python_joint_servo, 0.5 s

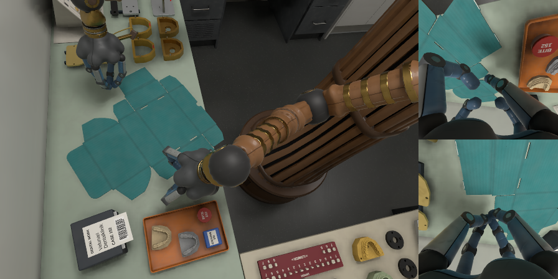R joints 18 62 -62 49 60 -82 -49, 890 -144 920, 6 20 -98, 31 93 21, 0, tips 0 -2 174, 14 -1 181, 0 13 180, -14 -1 181. L joints -44 29 64 106 -10 -108 -76, 698 222 917, 26 -21 -94, -55 77 -33, 15, tips 0 0 179, 35 0 132, 0 -34 132, -34 0 132. Torso joints 439. Base. Camera 744 397 1624, -19 -37 -91, -97 20 12
right.servo_j([0.319, 1.084, -1.080, 0.851, 1.055, -1.439, -0.855])
right.gripper.move(0.000)
right.move_thumb(0.000, -0.002, 0.174)
right.move_index(0.014, -0.001, 0.181)
right.move_middle(0.000, 0.013, 0.180)
right.move_ring(-0.014, -0.001, 0.181)
left.servo_j([-0.773, 0.513, 1.116, 1.844, -0.176, -1.878, -1.334])
left.gripper.move(0.015)
left.move_thumb(0.000, 0.000, 0.179)
left.move_index(0.035, 0.000, 0.132)
left.move_middle(0.000, -0.034, 0.132)
left.move_ring(-0.034, 0.000, 0.132)
torso.move(0.439)
base.move(0.000, 0.000, 0.000)

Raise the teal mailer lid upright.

right.servo_j([0.272, 1.049, -1.082, 0.730, 1.043, -1.338, -0.917])
right.move_thumb(0.000, -0.005, 0.176)
right.move_index(0.005, 0.000, 0.176)
right.move_middle(0.000, 0.005, 0.176)
right.move_ring(-0.005, 0.000, 0.176)
left.servo_j([-0.814, 0.449, 1.163, 1.770, -0.117, -1.757, -1.315])
